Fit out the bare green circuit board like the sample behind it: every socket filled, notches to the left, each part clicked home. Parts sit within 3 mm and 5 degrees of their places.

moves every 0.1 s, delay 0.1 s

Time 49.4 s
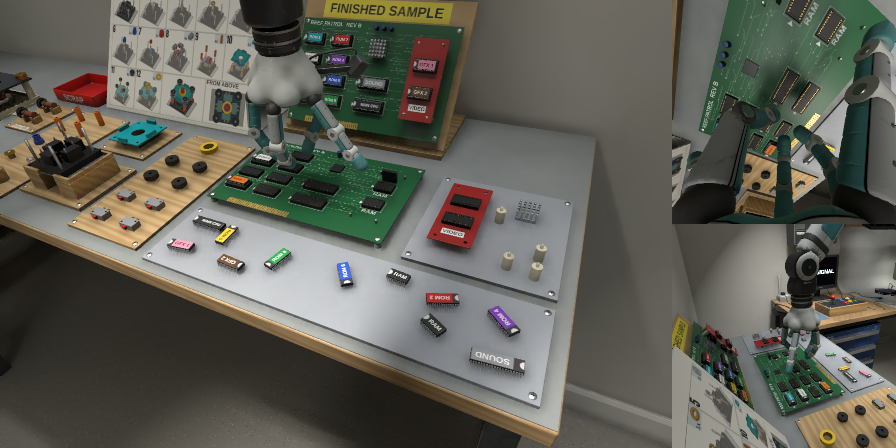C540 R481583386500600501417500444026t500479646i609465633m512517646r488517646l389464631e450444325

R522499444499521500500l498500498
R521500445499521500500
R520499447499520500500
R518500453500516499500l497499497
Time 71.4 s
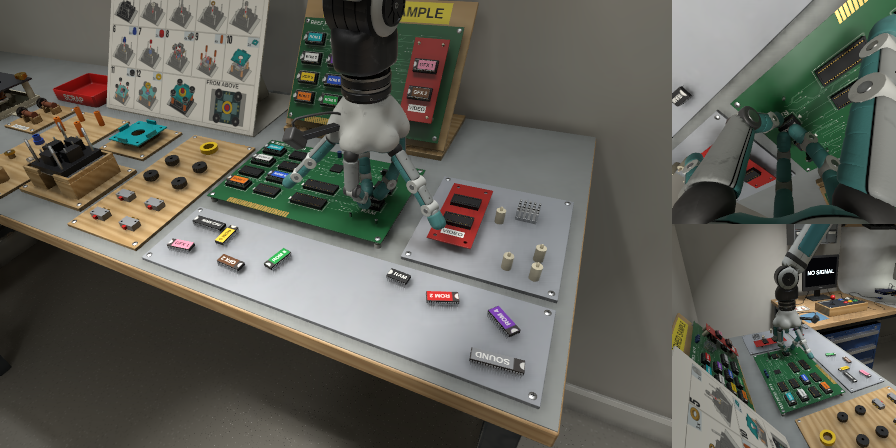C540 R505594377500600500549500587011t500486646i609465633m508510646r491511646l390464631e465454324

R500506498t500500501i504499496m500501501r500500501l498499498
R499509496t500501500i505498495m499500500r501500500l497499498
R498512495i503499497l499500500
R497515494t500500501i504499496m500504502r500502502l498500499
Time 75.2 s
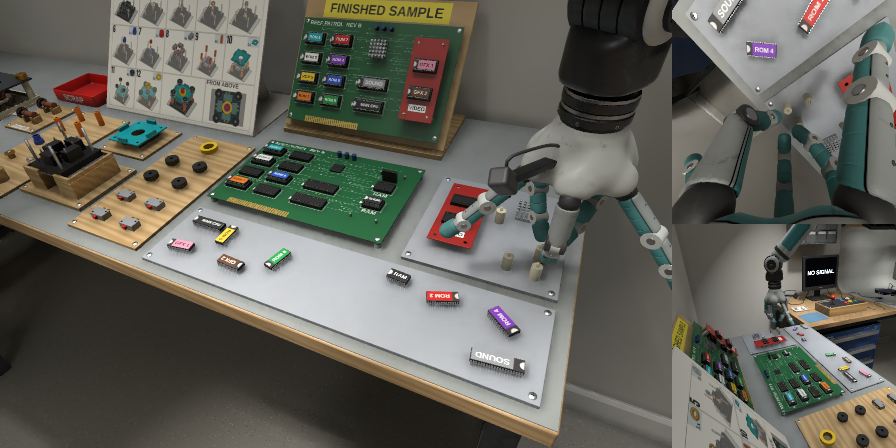C540 R553590341500600500545500589020t500482647i608465633m511515647r490515647l387464629e487459303

R495524501
R498515500
R500507499
hold
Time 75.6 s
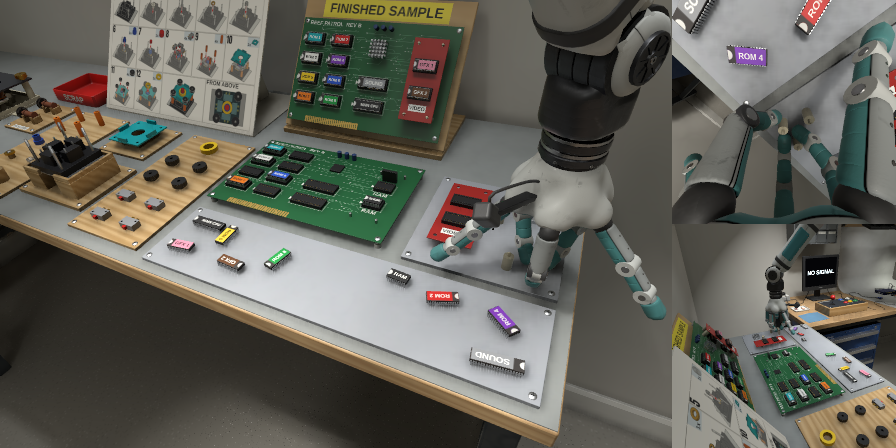C540 R552598342500600500545500589020t500482647i608465633m511515647r490515647l387464629e489464304

hold
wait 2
Rt500504500m498497500r502496500
Rt500506500m497495500r503495500
Rm497495500r503495500
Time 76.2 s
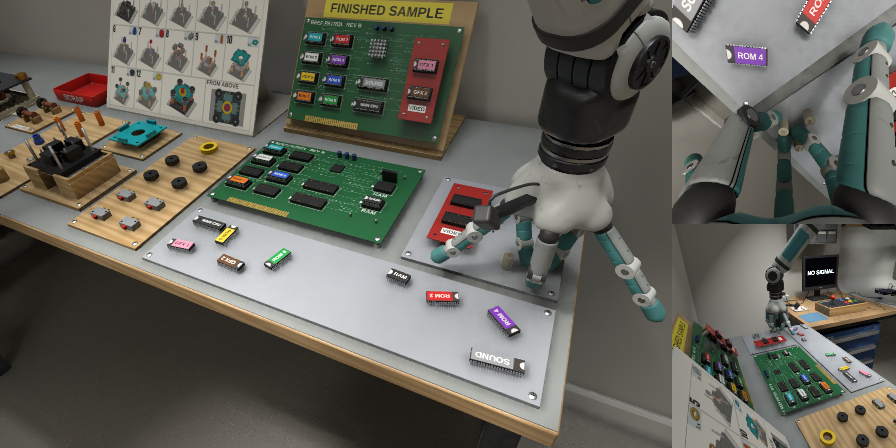C540 R552598342500600500545500589017t500484647i608465633m510514647r490514647l387464629e489464304

Rt500506500m496495500r504495500
Rm496495499r504495499
R499499499t500503498m498497498r502497498l501500500
Rt500507495i502499498m496495495r504494495l504501503
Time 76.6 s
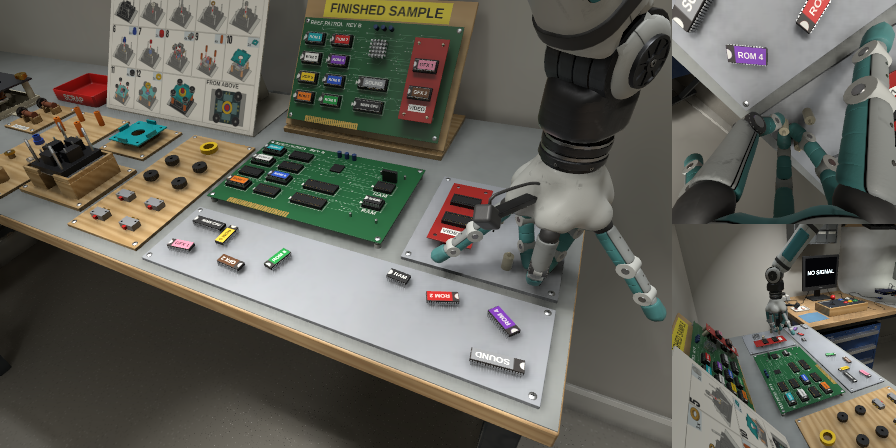C540 R552598342500600500545500589009t500488648i608465633m508510648r493510648l387464629e489464304

Rt500511492i499500501m494492493r506492493l506502505
R500493499t500512493i496501503r506492494l506502505
R500483499i495501504l506502505
R494475507500502500500i495502504l506502505
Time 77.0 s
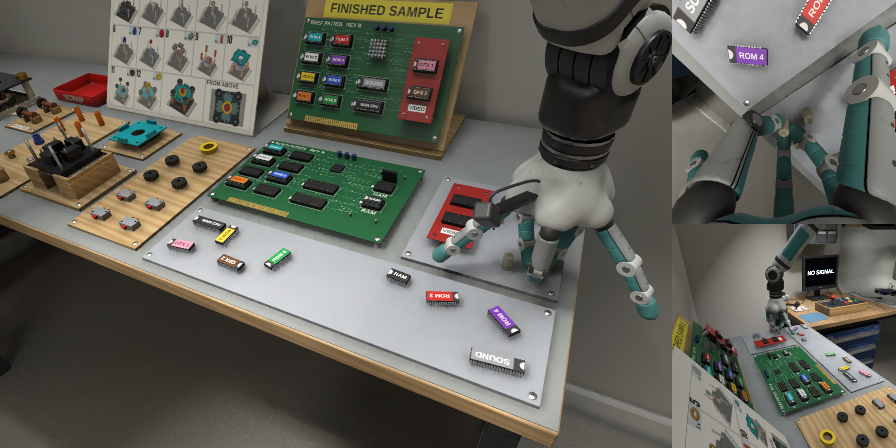C540 R552595342500600500545500589007t500489646i605466636m507509646r493510647l394466635e488462304

R483473520500505500500i495502504l506502504
R473478534500507500500l506502504
R466489543500509500500l507502504
R463497547500510500500l507502504
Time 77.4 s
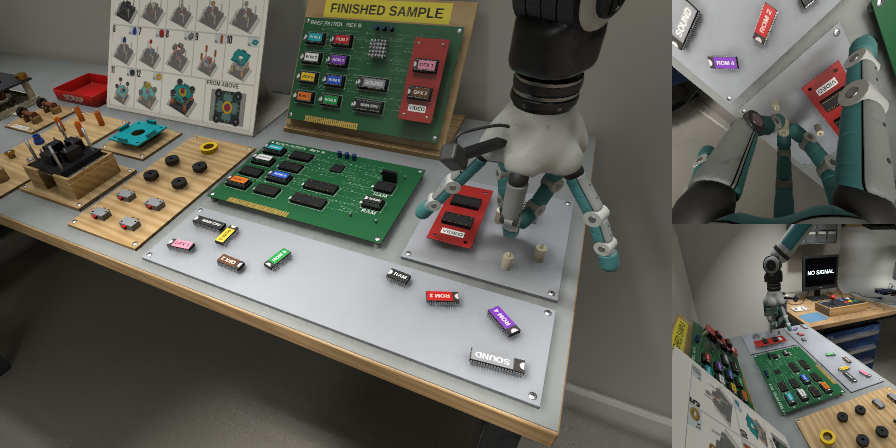C540 R542586355501600500554500584007t500489647i600468640m507510646r493510647l401468640e481456309

R463499548500510500500l506502504
R463499547500510501500l505502503
R463499547500510501500l505502503
R463499547501510500500
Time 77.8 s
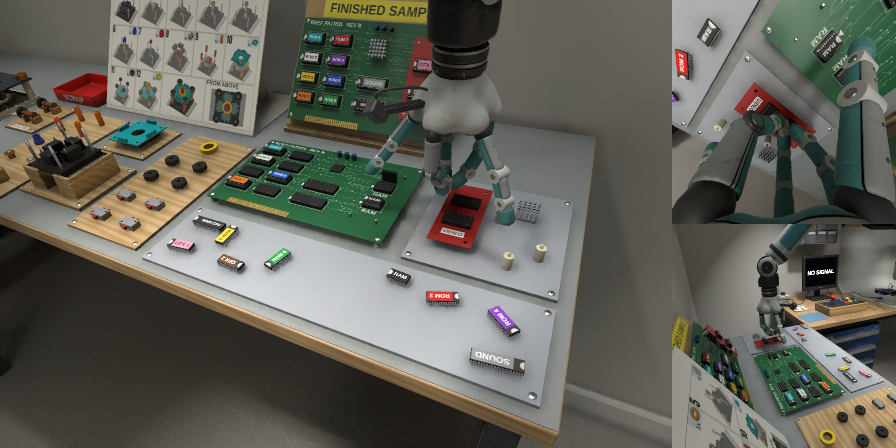C540 R527586377500600499567501575007t500489647i600468640m507510646r493510647l408470644e473458320

R463500547501510500500
R467502542501509500500
R472507535500507500500
R481511524501505500500
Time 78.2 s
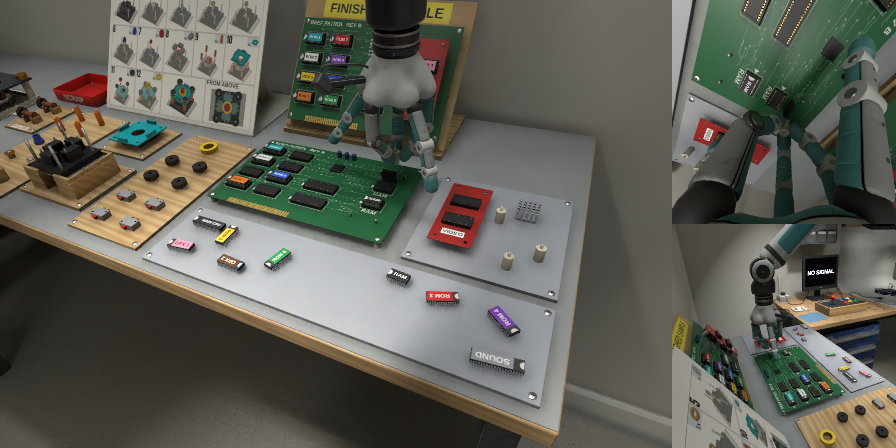C540 R513588397501600499576500565007t500489647i600468640m507510646r493510647l410471645e465464330

R491515511
R498512502
R500505499
R500500498500500500500
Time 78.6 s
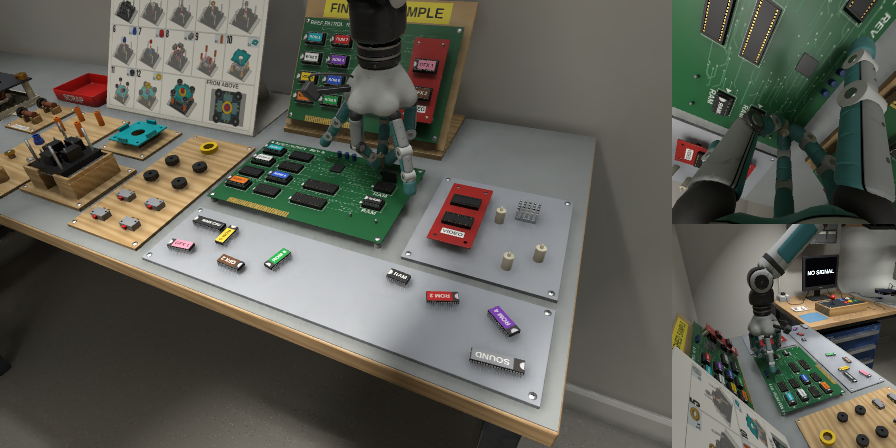C540 R511593400500600500577500563007t500489646i600468640m507510646r493510647l410471645e465469332

hold
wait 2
R501501498
R501503498
R501504498
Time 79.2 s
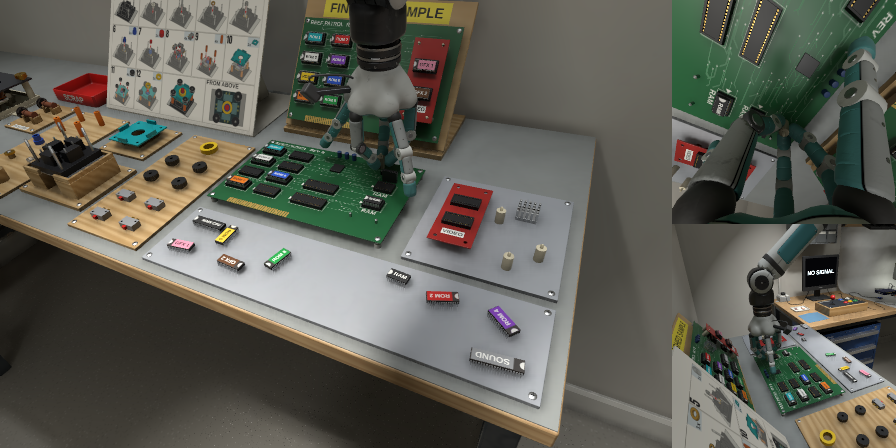C540 R511594400500600499577500563007t500489647i600468640m507510646r493510647l410471645e465469332

R500504499
R500503499
R500502499
R500501498
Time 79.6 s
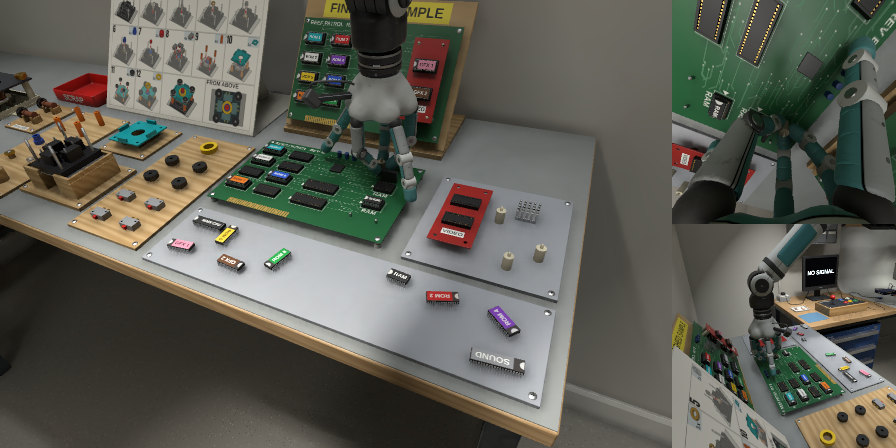C540 R511595400500600500577500563007t500489647i600468640m507509646r493510647l410471645e465471332

hold
hold
hold
R500499499
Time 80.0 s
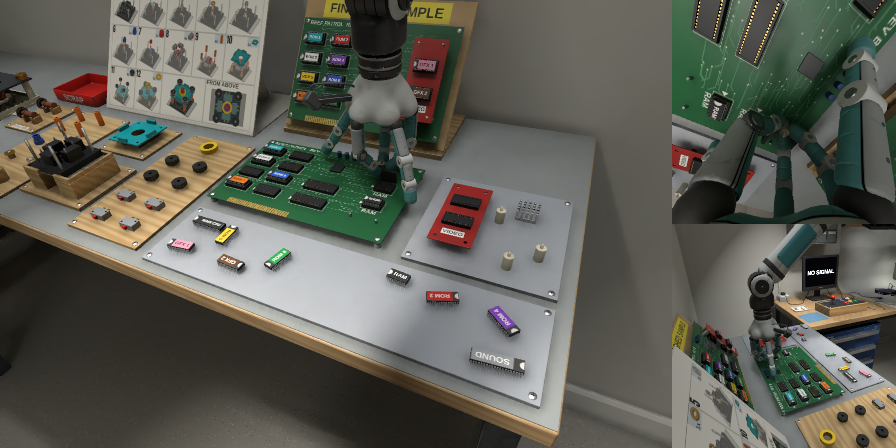C540 R511596400500600500577500563007t500489647i600468640m507510646r493510647l410471645e466471332

hold
hold
Rt500520486i502499499m489486489r511485488l497499499
R499500498t500531474i502499498m482477479r517476478l497498498
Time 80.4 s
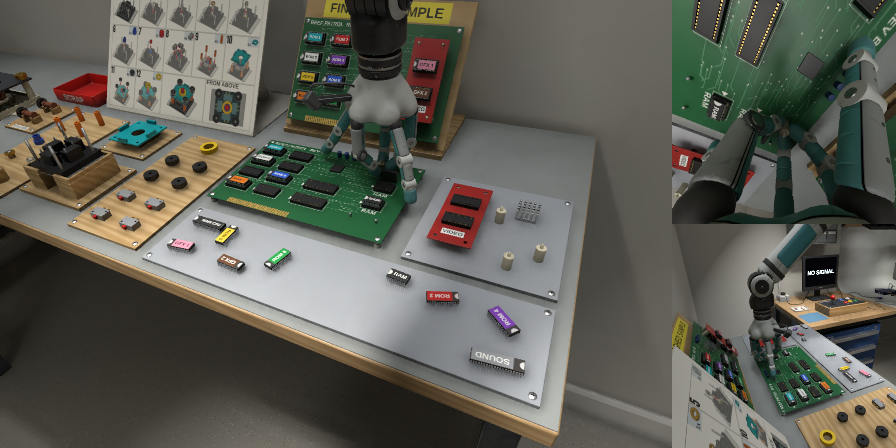C540 R511596400500600500577500563007t500489646i600468640m507509646r493510646l409471645e466471333

Rt500536467i501499499m479473473r520472472l499499499
R500500498i501500499l501500500
R500501499t500534469r520472472l502501501
R500502498i502500499m480472473l502501501
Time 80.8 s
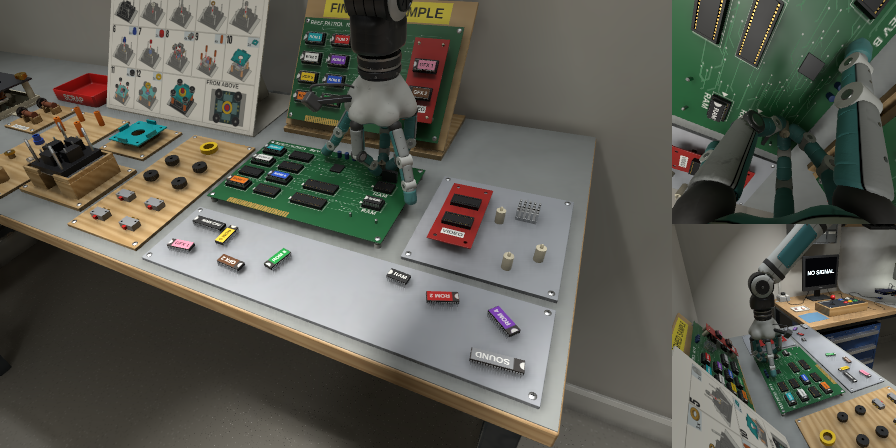C540 R511596400500600500577500563006t500491645i597469642m506510646r493510646l409470644e465471333

R500505498
R499508498
R499510497
R499512497
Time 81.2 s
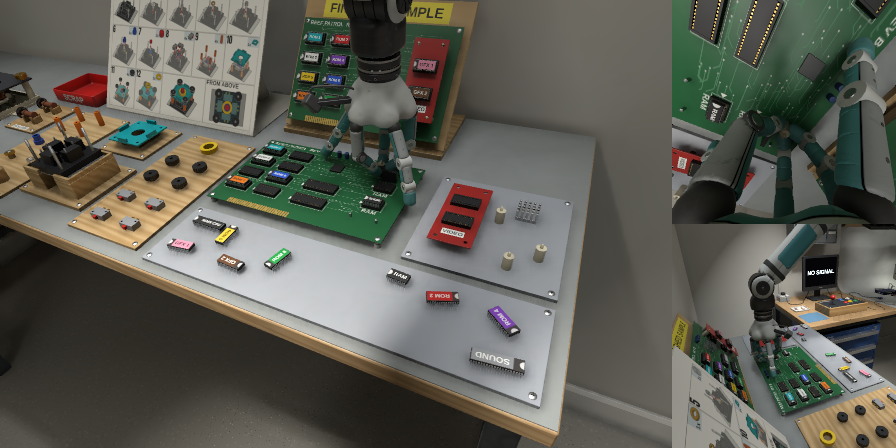C540 R511597400501600500577499563005t500491645i600468640m506509646r494509646l410471645e466471333

R499513497
hold
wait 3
R500507498t500519486m489485488r511485488
R500503498t500499500m500499500r500499500
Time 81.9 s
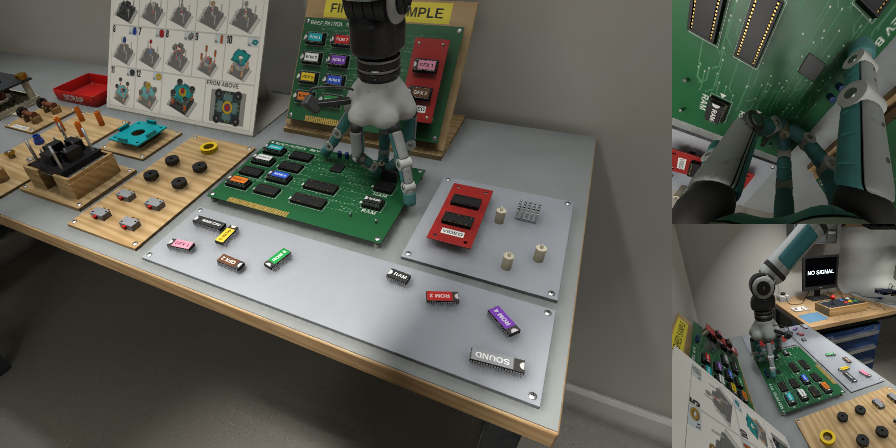C540 R511597400501600500577499563005t500491645i600468640m506509646r494509646l410471645e466472333

R500501498m500501500r500501500
R499500498m500501500r500501500
Rt500501499m500501500
R500497498t500500499r500501499
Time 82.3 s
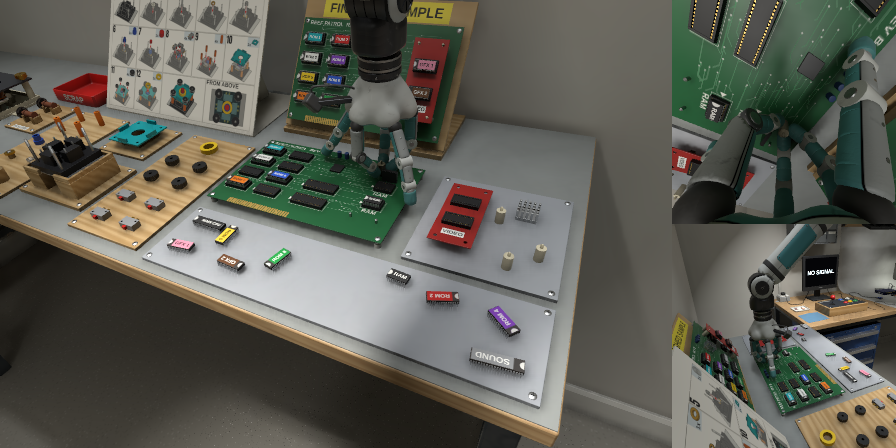C540 R511597400500600500577500563010t500488646i600468640m508510646r492511646l410471645e466471333

R500488498t500497499m502503499r498503499
R501477497500502500500m502503499
R506467491501508500500
R514465482501517500500t500498501i505498496m501502501r499501501l491497495
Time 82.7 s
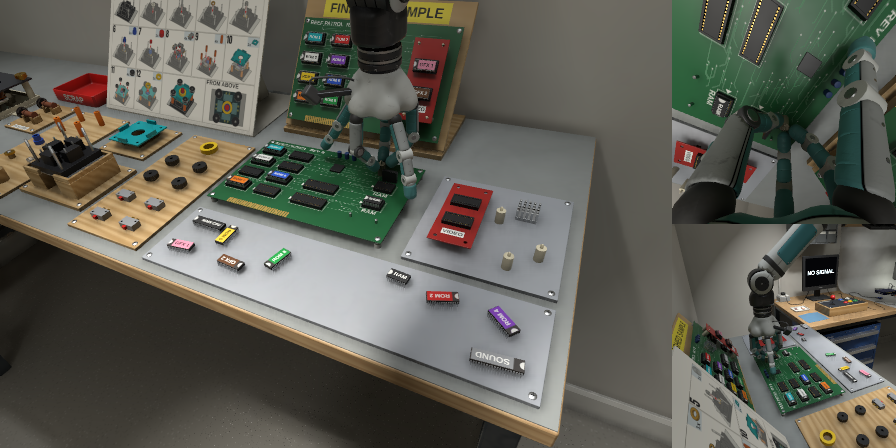C540 R511590399500600500579500561015t500485645i600468640m509513645r491513645l410471645e465465330

R526476469500531500500i509497493m501501501r499501501l485495491
R535490458500542501500t500498501i507497494l484495490
R539498453500546501500i504498496l486496490
R540499453500547500500t500499501i505498495l491497493
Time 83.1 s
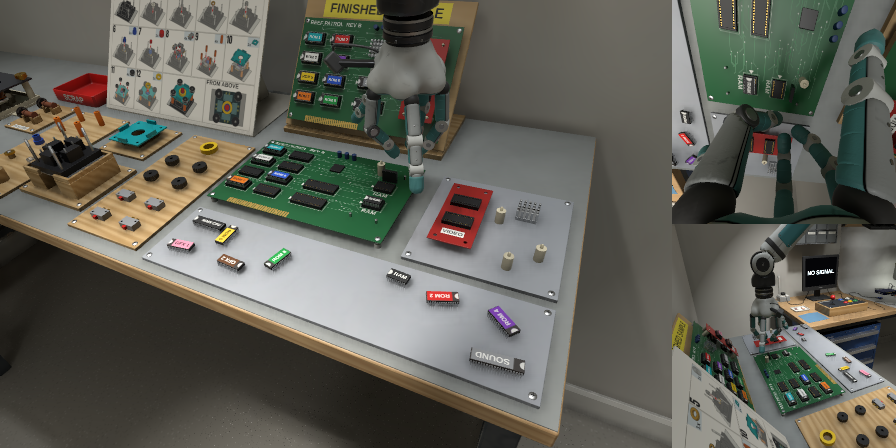C540 R523582384500600500599500515018t500483646i606466635m510514646r490514646l395466636e471457321

R539500453499548500500i506498494l494498495
R538499454499547500500i506498495
R535499457500543500500
R532499461500538499500
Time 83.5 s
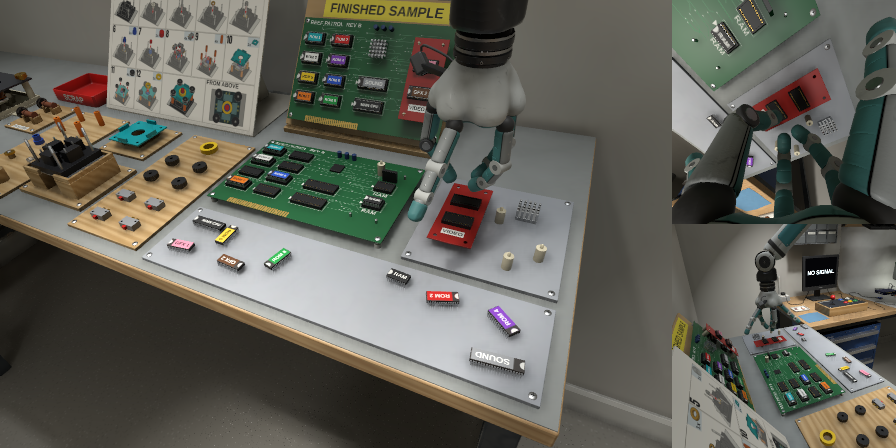C540 R539582364499600500585500447019t500482647i613463629m510514646r490514646l388464630e479456311

R527500467500530499500
R523501472500522500500
R518503478500513500500
R513503484499505499500
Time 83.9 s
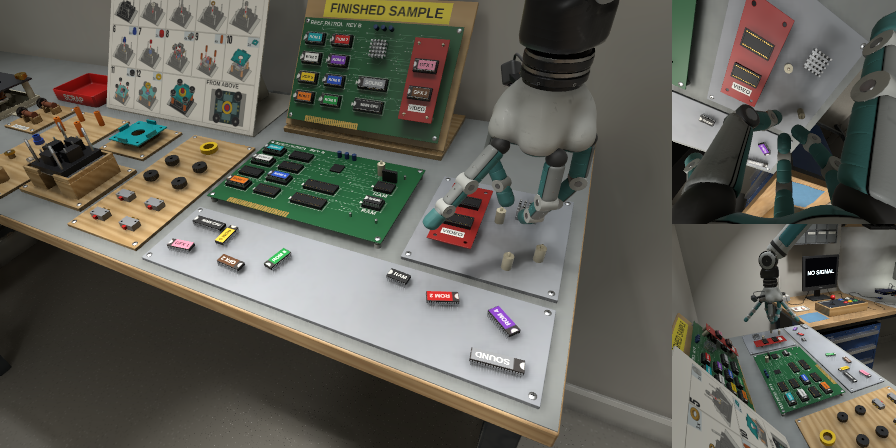C540 R551583350499600500556501417019t500482647i613463629m510514646r490514646l387464630e484457305

R506502491499501499500
R501500497500500500500
hold
hold
